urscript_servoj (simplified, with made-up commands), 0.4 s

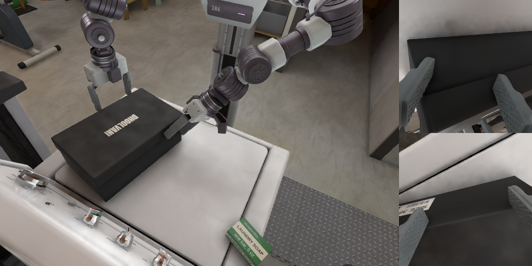R joints 108 21 -125 69 -69 25 67, 622 -224 123, 0 -1 -100, -95 32 0, 104. L joints 98 24 -123 90 -20 0 46, 643 2 88, 35 -56 -75, 81 -22 54, 75. Torso joints 807. Camera 1096 209 635, -65 -19 -74, -35 93 7
right: servoj([1.8844, 0.3589, -2.1869, 1.2036, -1.2043, 0.4366, 1.1652])
right: rq_move(0)
left: servoj([1.7132, 0.4149, -2.1455, 1.5638, -0.3419, 0.0057, 0.7945])
left: rq_move(72)
set_torso([0.807])

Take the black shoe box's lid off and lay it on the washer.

right: servoj([1.8914, 0.3579, -2.1776, 1.2032, -1.2033, 0.4434, 1.1690])
left: servoj([1.7347, 0.3940, -2.1604, 1.5247, -0.3485, 0.0928, 0.7158])
left: rq_move(71)
